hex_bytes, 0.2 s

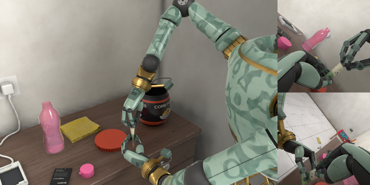R -18 466 682, 1 100 -1, -68 0 -74, 0, tips 13 32 104, 17 40 104, 3 46 105. L -21 520 682, -3 -17 98, 100 -5 3, 3, tips 12 -31 105, 18 -47 105, 3 -47 105. Camera 599, 0 46 89, 100 0 0

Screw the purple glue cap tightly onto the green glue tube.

7F77E0802812801AADFFF8008008008008008008008008007F680A8108517FD822FFF8127FE7FF800800800800800800
